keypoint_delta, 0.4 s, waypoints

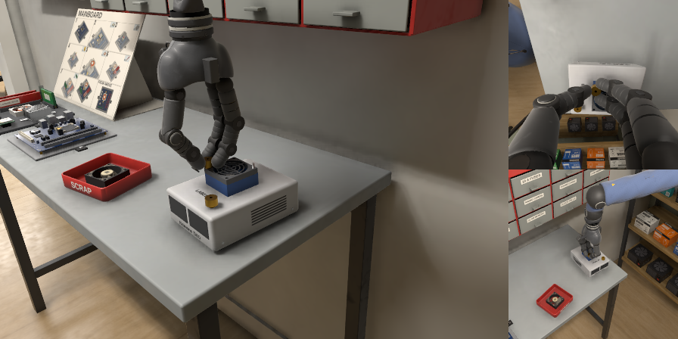R -89 266 616, 0 100 1, 79 -1 62, 5, tips 0 -14 177, 15 13 179, -15 13 179. Base. Camera 1140, -2 43 90, 100 5 0

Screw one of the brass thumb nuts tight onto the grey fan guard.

R500499500495500497504499505t500496500i500504500m500504500
